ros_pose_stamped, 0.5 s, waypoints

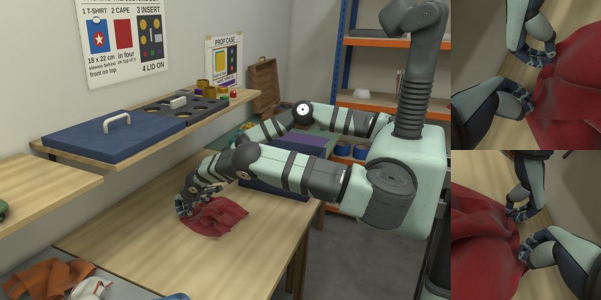R 663 -15 21, -1 0 -100, 85 53 -1, 0, tips 14 37 102, 18 48 105, 3 48 104, -11 44 102. L 673 75 13, -1 0 -100, -90 45 1, 2, tips 13 -35 102, 18 -48 104, 4 -50 104, -10 -46 103. Base. Camera 56 915 693, 45 -81 -39, -88 -48 0
right_pose: {position: {x: 0.6626, y: -0.0152, z: 0.0211}, orientation: {x: -0.484, y: -0.875, z: 0.002, w: 0.005}}
right_gripper: {position: 0.0000}
right_thumb: {thumb_x: 0.0135, thumb_y: 0.0368, thumb_z: 0.1019}
right_index: {index_x: 0.0179, index_y: 0.0480, index_z: 0.1046}
right_middle: {middle_x: 0.0030, middle_y: 0.0476, middle_z: 0.1043}
right_ring: {ring_x: -0.0108, ring_y: 0.0443, ring_z: 0.1024}
left_pose: {position: {x: 0.6734, y: 0.0748, z: 0.0125}, orientation: {x: 0.526, y: -0.850, z: -0.003, w: 0.003}}
left_gripper: {position: 0.0016}
left_thumb: {thumb_x: 0.0129, thumb_y: -0.0350, thumb_z: 0.1019}
left_index: {index_x: 0.0178, index_y: -0.0484, index_z: 0.1045}
left_middle: {middle_x: 0.0037, middle_y: -0.0500, middle_z: 0.1041}
left_ring: {ring_x: -0.0101, ring_y: -0.0464, ring_z: 0.1027}
base: {forward: 0.0000, left: 0.0000, turn_left: 0.000}

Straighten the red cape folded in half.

right_pose: {position: {x: 0.6459, y: -0.0193, z: 0.0657}, orientation: {x: -0.499, y: -0.866, z: -0.002, w: 0.003}}
right_gripper: {position: 0.0001}
right_thumb: {thumb_x: 0.0146, thumb_y: 0.0453, thumb_z: 0.0988}
right_index: {index_x: 0.0172, index_y: 0.0396, index_z: 0.1014}
right_middle: {middle_x: 0.0032, middle_y: 0.0454, middle_z: 0.1033}
right_ring: {ring_x: -0.0108, ring_y: 0.0442, ring_z: 0.1024}
left_pose: {position: {x: 0.6534, y: 0.0760, z: 0.0560}, orientation: {x: 0.509, y: -0.861, z: -0.004, w: 0.003}}
left_gripper: {position: 0.0000}
left_thumb: {thumb_x: 0.0138, thumb_y: -0.0437, thumb_z: 0.0987}
left_index: {index_x: 0.0173, index_y: -0.0406, index_z: 0.1015}
left_middle: {middle_x: 0.0037, middle_y: -0.0470, middle_z: 0.1031}
left_ring: {ring_x: -0.0101, ring_y: -0.0454, ring_z: 0.1017}
base: {forward: -0.0001, left: 0.0001, turn_left: 0.000}
